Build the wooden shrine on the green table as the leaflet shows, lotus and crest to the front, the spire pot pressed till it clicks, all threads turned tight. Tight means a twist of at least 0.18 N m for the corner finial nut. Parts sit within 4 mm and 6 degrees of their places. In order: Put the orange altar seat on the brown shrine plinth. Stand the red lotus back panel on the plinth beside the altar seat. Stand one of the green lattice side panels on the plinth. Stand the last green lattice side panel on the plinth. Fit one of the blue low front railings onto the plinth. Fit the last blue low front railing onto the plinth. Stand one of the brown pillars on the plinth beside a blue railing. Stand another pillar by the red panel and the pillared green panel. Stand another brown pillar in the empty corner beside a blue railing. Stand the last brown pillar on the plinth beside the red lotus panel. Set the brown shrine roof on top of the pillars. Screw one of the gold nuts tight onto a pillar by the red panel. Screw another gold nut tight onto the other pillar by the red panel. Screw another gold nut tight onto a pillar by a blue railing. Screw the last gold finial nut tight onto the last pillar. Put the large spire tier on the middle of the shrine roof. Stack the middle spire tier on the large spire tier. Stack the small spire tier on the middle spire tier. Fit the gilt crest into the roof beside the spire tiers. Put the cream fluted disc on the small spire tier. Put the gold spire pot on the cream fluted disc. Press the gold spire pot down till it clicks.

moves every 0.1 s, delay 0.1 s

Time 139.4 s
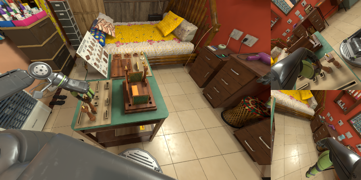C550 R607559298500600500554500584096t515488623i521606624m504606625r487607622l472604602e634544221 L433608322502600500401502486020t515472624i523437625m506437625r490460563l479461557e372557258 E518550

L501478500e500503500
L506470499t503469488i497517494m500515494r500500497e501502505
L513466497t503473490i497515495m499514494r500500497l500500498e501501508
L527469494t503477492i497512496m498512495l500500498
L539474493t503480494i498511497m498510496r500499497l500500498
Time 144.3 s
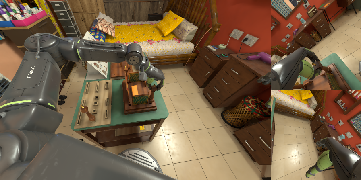C550 R606559298500600500554500584096t515488623i521606624m504606625r487607622l472604602e633544220 L526596334502600500401502486020t515473624i524438625m506438625r490457556l478458551e426541325 E518550

L499505499e501498500
Le501499500
hold
hold
L499501499
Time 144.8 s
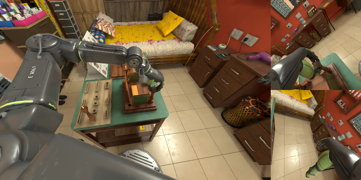C550 R606559298500600500554500584096t515488623i521606624m504606625r487607622l472604602e633544220 L526599334502600500401502486020t515473624i524438626m506438625r490457556l478458551e427541326 E518550

L499504499
L499506499
L499505499
hold
L499500499
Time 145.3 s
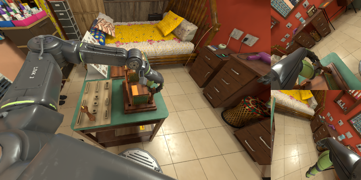C550 R606559298500600500554500584096t515488623i521606624m504606625r487607622l472604602e633544220 L526602334502600500401502486020t515473624i524438626m506438625r490457556l478458551e427542326 E518550

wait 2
Lt501487497i498507498m500505498
L499498500t501500500i500501500m500501500
Lt500502500i500498500m500498500
L498496499t500504500i501496500m500496500
L498488499t500509499i500488499m500488499r500501502l500501502
L498479500t500519499i500479499m500479499r501503503l500502504
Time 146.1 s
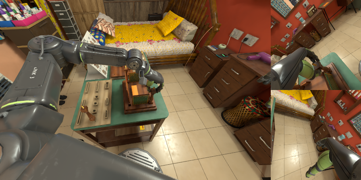C550 R606559298500600500554500584096t515488623i521606624m504606625r487607622l472604602e633544220 L526601334502600500401502486026t515476625i524435626m506435625r490457556l478458551e427542326 E518550

L498469500t500514500m500483500r500502506l500501503
L495464499t500508500i499490500r500501504l501501505
L481468495t500501500e483485491
L465477490500499500500r500500502l501501504
L454488487r500500502l500500502
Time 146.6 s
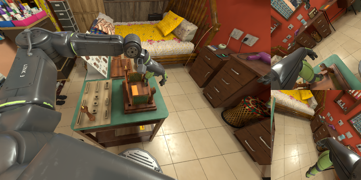C550 R606559298500600500554500584096t515488623i521606624m504606625r487607622l472604602e633544220 L525588334503600500401503486061t515492624i524415625m506416625r490460562l478460556e423536323 E518550

L449496485r500500502
L447501484499500501500r500500502l500500501
L447502484r500500502
L447502484r500500502
L448501484
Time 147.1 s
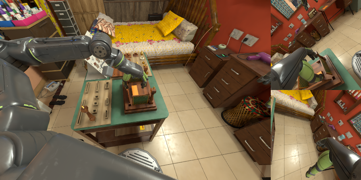C550 R607559298500600500554500584096t515488623i521606624m504606625r487607622l472604602e634544220 L497584325502600500401502485061t515492624i524415625m506415625r490460565l478461559e398540309 E518550

L447501484499500501500
L446502484
L448502485499499501500
L448502485
L447502485
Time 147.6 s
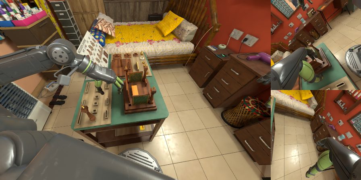C550 R607559298500600500554500584096t515488623i521606624m504606625r487607622l472604602e634544220 L469585317502600500401502484061t515492624i524415625m506415625r490460566l478461560e378550283 E518550

L448502484499500501500e487522445
L451502485
L455503488
L464510491498500501500
L475516493
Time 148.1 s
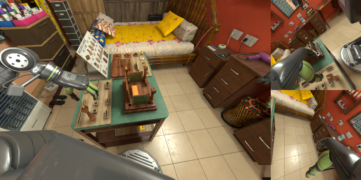C550 R607559298500600500554500584096t515488623i521606624m504606625r487607622l472604602e634544221 L443587309502600500401502484061t515492624i524415625m506415625r490460566l478461560e372560255 E518550

L486518496
L494517499e501506491
L499511500e501503498
hold
L500501500
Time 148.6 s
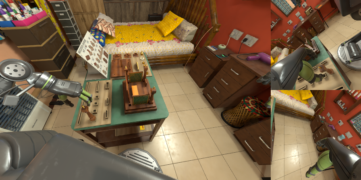C550 R607559298500600500554500584096t515488623i521606624m504606625r487607622l472604602e634544221 L435595307502600498401501484061t515492624i524415625m506415625r490460566l478461560e372564246 E518550

hold
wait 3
L501499500
L502500501
hold
hold
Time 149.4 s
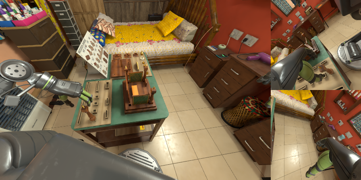C550 R607559298500600500554500584096t515488623i521606624m504606625r487607622l472604602e634544221 L436596307501600498401501484061t515492624i524415625m506415625r490460566l478461560e372563247 E518550

hold
L499507501501501499500t500487500i500512500m500512500
L499516502
L499520502t500488500i500512500m500512500
L499520501501500500500t500490500i500512500m500512500
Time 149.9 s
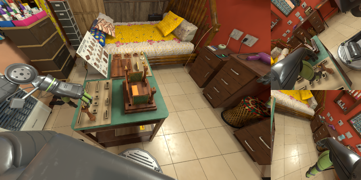C550 R607559298500600500554500584096t515488623i521606624m504606625r487607622l472604602e634544221 L436600308502600499401502484040t515481624i524426625m506426625r490460566l478461560e372563246 E518550

L500518500t500491500i500512500m500511500
L501514500t500491500i500505500m500505500e501503499
L501508500t499500500i500504500m500504500
Lt501487496i499506498m500506497r500500499l501500499
Lt503473490i498515495m499514494r500500497l501500497
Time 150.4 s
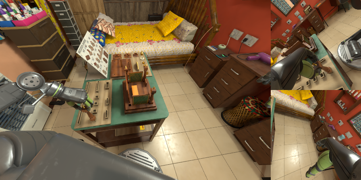C550 R607559298500600500554500584096t515488623i521606624m504606625r487607622l472604602e634544221 L435608308502600500401502484024t515474625i524436626m506436626r490460566l478461560e372563245 E518550

L500499500t505461482i497519492m499518491
L500497500t505463483r500500497
L500489500t505462483i497520492m499520491r500500497l501500498
L501479500l501499498
L506472502t504465485i497519493m498519492r500500497l500500498
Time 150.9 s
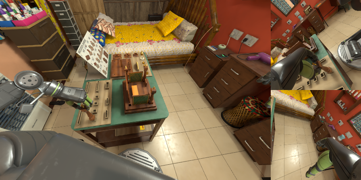C550 R607559298500600500554500584096t515488623i521606624m504606625r487607622l472604602e634544221 L435606308502600500401502484020t515471624i524437625m507437625r490460562l479461556e372563244 E518550

L513470505t504468487i497517494m497517492r500500497l500500498
L526475510t503472489i498515495m498515493l500500498
L537482514t503475491i498513495m499513494r500499497l500499498
L544486516t503477492i498513496m499512495l500499498
L547488517501499499500t503478493i498512496m499511495
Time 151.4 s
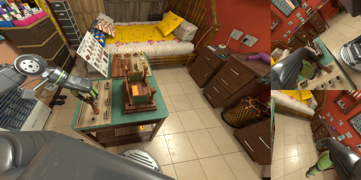C550 R607559298500600500554500584096t515488623i521606624m504606625r487607622l472604602e634544221 L448592313502600500401502485020t515472624i524437625m507437625r490460558l479460553e372559258 E518550

L547488517t502479493i499511496r500499499l500499499
L548488517t502477493i498512496m500512495l500499499
L547488517t502475492i498513496r499498499
L547489517t503473491m499513495e528479550
L543490516t503473490e528478542
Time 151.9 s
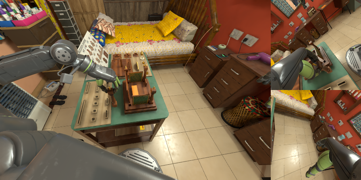C550 R607559298500600500554500584096t515488623i521606624m504606625r487607622l472604602e634544220 L473586322502600500401502484020t515473624i524437625m507437625r490458556l478458551e380549287 E518550

L538494514e527483535
L528505510t503475491
L518515505t502476492m498512494
L508517502
L502515500t502478493i498512496m499512495
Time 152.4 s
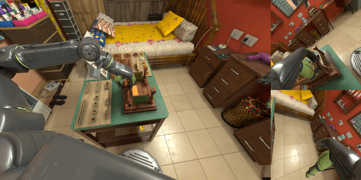C550 R606560298500600500554500584096t515488623i521606624m504606625r487607622l472604602e633544220 L489589328502600500401502484020t515472624i524437626m506437625r490457556l478458551e392542304 E518550

L499509499
L499504499t502475492i498513496m500512495
hold
hold
Lt503476492i498512496
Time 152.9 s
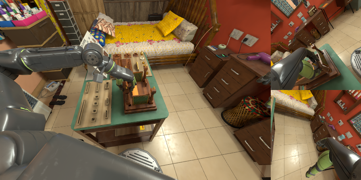C550 R607559298500600500554500584096t515488623i521606624m504606625r487607622l472604602e634544220 L490593328503600500401503484020t515473624i524437626m507437625r490457556l478458551e393544305 E518550

hold
Lt503477492m499511495
hold
L499498498t502478493i498511496
Lt502477492
hold
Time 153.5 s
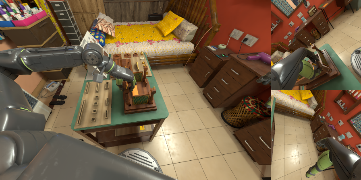C550 R607560298500600500554500584096t515488623i521606624m504606625r487607622l472604602e634544220 L489593328503600500401503484021t515473624i524437626m506437625r490457556l478458551e393544304 E518550

Lt502476492i498512496m499512495
L499499499t503474491i498513496
Li498514495
L501501500500501500500
L506503502499502500500
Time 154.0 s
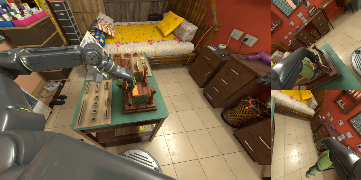C550 R607559298500600500554500584096t515488623i521606624m504606625r487607622l472604602e634544220 L489593328503600500401503484020t515472624i523437625m505437625r490457556l478458551e392544304 E518550

L507505503499502500500
L504507502
L501508500
L500508499t502473490
L499507498
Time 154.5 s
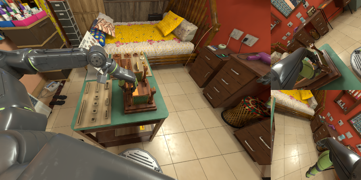C550 R606560298500600500554500584096t515488623i521606624m504606625r487607622l472604602e634544220 L492596329503600499401502486020t515472624i523437625m505437625r490457556l478458551e395544307 E518550

L499508498500501499500
L500506499
L500502500500500500500
hold
hold
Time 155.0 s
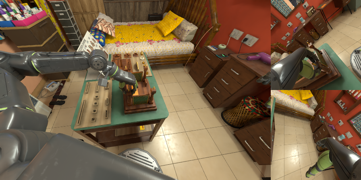C550 R607559298500600500554500584096t515488623i521606624m504606625r487607622l472604602e634544220 L492600329503600499401503486020t515472624i523437625m505437625r490457556l478458551e395546307 E518550

L499501499
L499504499
L499506499
L500505499
L500502499
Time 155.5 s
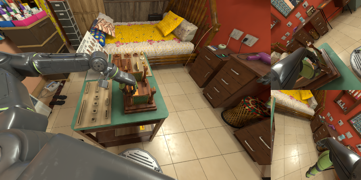C550 R607559298500600500554500584096t515488623i521606624m504606625r487607622l472604602e634544220 L492602329503600499401503486020t515472624i523437625m505437625r490457556l478458551e395546307 E518550

Lt502474491m500513494
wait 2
Lt501486496i499507498m500507497
Lt500499500i500500501m499500500
L499499499t500502500i500498500m500498500
L499497499t500504500i500496500m500496500
L499490499t500506500i500492499m500491500r500501502l500501501
L499481499r501503503l501503503e499491498
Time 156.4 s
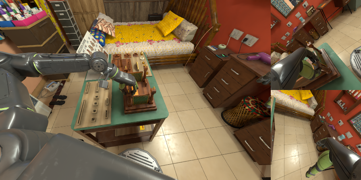C550 R607560298500600500554500584096t515488623i521606624m504606625r487607622l472604602e634544220 L492602329503600499401503486024t515475624i523435626m506436625r490457556l478458551e395547307 E518550

L499472499t500502500m500495500r500502506l501502505
L499467499500499500500m501499500r500501504
L499468500500493500500t500499500i501500500l500500502
L499471500500488500500r500500502l500500502
L499476500500484500500r500500502
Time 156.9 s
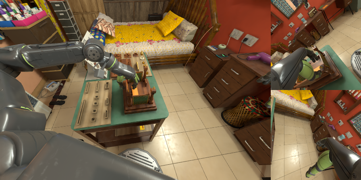C550 R607559298500600500554500584096t515488623i521606624m504606625r487607622l472604602e634544220 L492588329503600499402503482036t515479624i523428625m506428625r490460562l479461556e394542306 E518550

L499479500500482500500r500500502
L499480500500482501500r500500502l501500502
L500480500500482501500r500500502e502485499
L500481499500482500500r500500502e504484499
L499481499501482500500l500500501
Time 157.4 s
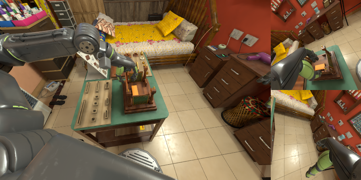C550 R607559298500600500554500584096t515488623i521606624m504606625r487607622l472604602e634544220 L491577330503600499412502453036t515479624i524428625m507428625r490460565l479461558e395536305 E518550

L499480500501482500500
L499483499500483501500
L499493499500487501500
L500502499500491500500
L500504499
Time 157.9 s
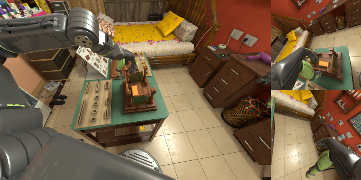C550 R607559298500600500554500584096t515488623i521606624m504606625r487607622l472604602e634544220 L491569330502600500429501430036t515479624i524428625m507428625r490460566l479461559e397529305 E518550

L499502499
hold
hold
R499498499 L499498499
R499494499e500496501 L499494499e500493499
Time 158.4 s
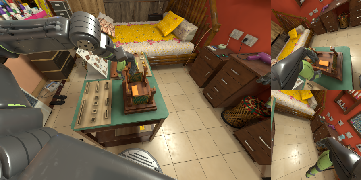C550 R607559298500600500554500584096t515488623i521606624m504606625r487607622l472604602e634544220 L491570330502600500433501426036t515479624i524428625m507428625r490460566l479461559e398529306 E518550

R499486499e500488501 L500486499e500485499
R499478499e500481501 L500478499e501479500
R499473499e500477502 L499474499e500477500
R499472499e500476502 L499472499e500476500
R499475499e500477500 L499475499e500477500
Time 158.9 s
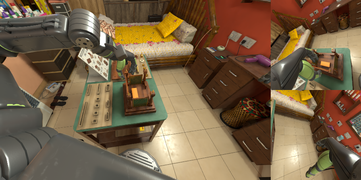C550 R606558298500600500554500584096t515488623i521606624m504606625r487607622l472604602e634546221 L491569329502600500433501426036t515479624i524428625m507428625r490460566l479461559e398530305 E518550

R499482499e500479498 L499482499e500479500
R499490499e500486497 L499490499e500486500
hold
hold
hold
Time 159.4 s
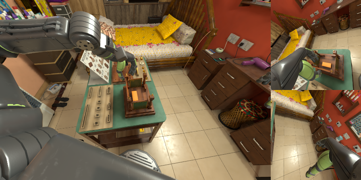C550 R606560298500600500554500584096t515488623i521606624m504606625r487607622l472604602e634544220 L491570329502600500433501426036t515479624i524428625m507428625r490460566l479461559e398528305 E518550

hold
hold
B500498502
B501494506
B502488511
B503482517
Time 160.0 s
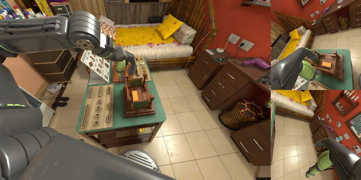C550 R606559298500600500554500584096t515488623i521606624m504606625r487607622l472604602e635544221 L491570329502600500433501426036t515479624i524428625m507428625r490460566l479461559e398528305 E518550

B504476523
B505471528
B507466533
B508461538
R501499499 B509457542
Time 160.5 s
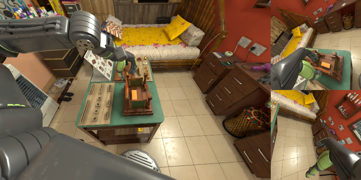C550 R607559298500600500554500584096t515488623i521606624m504606625r487607622l472604602e634544221 L491570330502600500433501426036t515479624i524428625m507428625r490460566l479461559e398528305 E518550

B509453546
B510449550
B511445554
B512443556
B513440558
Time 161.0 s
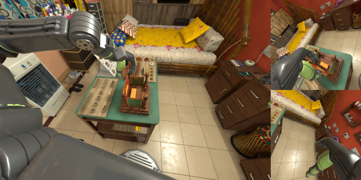C550 R607559298500600500554500584096t515488623i521606624m504606625r487607622l472604602e634544221 L491570330502600500433501426036t515479624i524428625m507428625r490460566l479461559e398528305 E518550

B514438561
B514436562
B514435563
B514434564
B514435565
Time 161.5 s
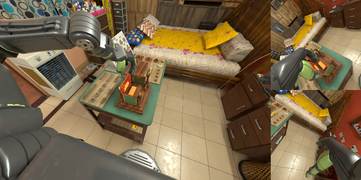C550 R607559298500600500554500584096t515488623i521606624m504606625r487607622l472604602e634544221 L491570330502600500433501426036t515479624i524428625m507428625r490460566l479461559e398528305 E518550

B514435564
B514435563
B514437561
B513439560
B512442556
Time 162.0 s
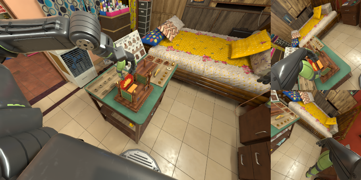C550 R607559298500600500554500584096t515488623i521606624m504606625r487607622l472604602e637544224 L491570330502600500433501426036t515479624i524428625m507428625r490460566l479461559e399528303 E518550

B512445554
B511448551
B510452547
B509455544
B508460540
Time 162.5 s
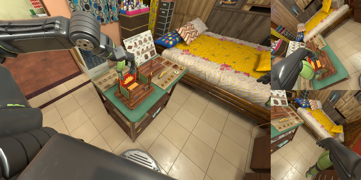C550 R606559298500600500554500584096t515488623i521606624m504606625r487607622l472604602e636544223 L491570330502600500433501426036t515479624i524428625m507428625r490460566l479461559e398529303 E518550

B506464535
B505469529
B504475524
B504481519
B503486514
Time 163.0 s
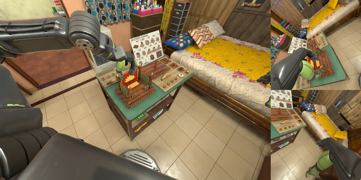C550 R606559298500600500554500584096t515488623i521606624m504606625r487607622l472604602e633544221 L491570329502600500433501426036t515479624i524428625m507428625r490460566l479461559e396529305 E518550

B501492508
hold
hold
hold
hold
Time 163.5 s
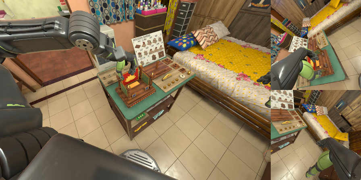C550 R606559298500600500554500584096t515488623i521606624m504606625r487607622l472604602e633544220 L491570329502600500433501426036t515479624i524428625m507428625r490460566l479461559e397529305 E518550

hold
hold
hold
hold
hold
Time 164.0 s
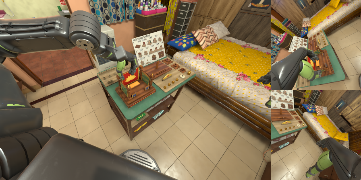C550 R606559298500600500554500584096t515488623i521606624m504606625r487607622l472604602e633544220 L491570329502600500433501426036t515479624i524428625m507428625r490460566l479461559e397528305 E518550

B501498501
B505493504
B509487509
B513480513
B517474517
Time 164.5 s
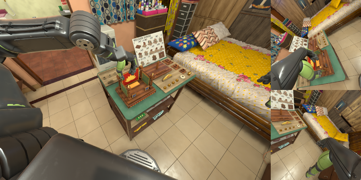C550 R607559298500600500554500584096t515488623i521606624m504606625r487607622l472604602e635544221 L492570330502600500433501426036t515479624i524428625m507428625r490460566l479461559e399528306 E518550

B522469520
B526464524
B529459527
B532455530
B535451532
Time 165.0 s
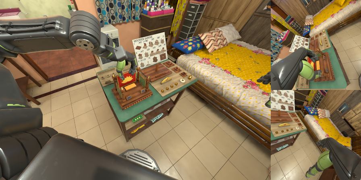C550 R607559298500600500554500584096t515488623i521606624m504606625r487607622l472604602e637544223 L491570330502600500433501426036t515479624i524428625m507428625r490460566l479461559e400528305 E518550

B537448534
B539445536
B541443538
B542442539
B542441539
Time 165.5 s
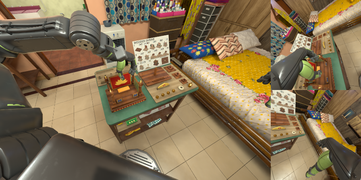C550 R607559298500600500554500584096t515488623i521606624m504606625r487607622l472604602e634544221 L491570330502600500433501426036t515479624i524428625m507428625r490460566l479461559e398528306 E518550

B542441539
B542442539
B542443538
B539445536
B537447535
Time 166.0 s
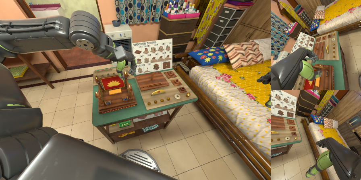C550 R606559298500600500554500584096t515488623i521606624m504606625r487607622l472604602e633544221 L491570330502600500433501426036t515479624i524428625m507428625r490460566l479461559e397528305 E518550

B535451533
B532455530
B529458527
B525463524
B522469520
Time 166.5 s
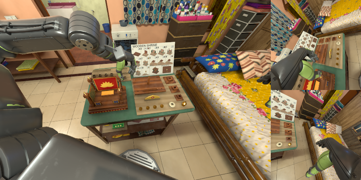C550 R606559298500600500554500584096t515488623i521606624m504606625r487607622l472604602e633544220 L491570329502600500433501426036t515479624i524428625m507428625r490460566l479461559e397529305 E518550

B518475517
B513481513
B509486509
B505492505
hold
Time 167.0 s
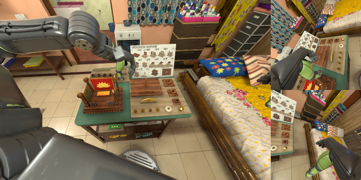C550 R606559297500600500554500584096t515488623i521606624m504606625r487607622l472604602e633544220 L491570329502600500433501426036t515479624i524428625m507428625r490460566l479461559e396529304 E518550

hold
hold
hold
hold
hold
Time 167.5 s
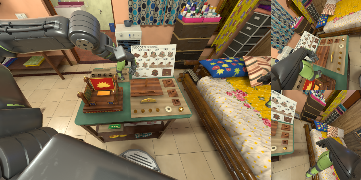C550 R606559298500600500554500584096t515488623i521606624m504606625r487607622l472604602e634544220 L491570329502600500433501426036t515479624i524428625m507428625r490460566l479461559e398528305 E518550

hold
hold
hold
Lt500501500i499498500m500501500
Lt500508501i498490502m499510494
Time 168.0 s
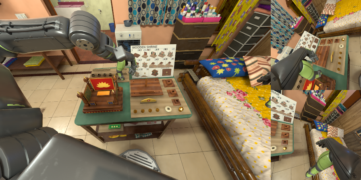C550 R606559298500600500554500584096t515488623i521606624m504606625r487607622l472604602e634544220 L491570329502600500433501426036t515479624i524428625m507428625r490460566l479461559e398528305 E518550

Lt500520502i496478502m498525477
Lt500528499i495473499m499525462
Lt501525497i495478497m498515462
Li495486496m500505475
Li496494498m501502487
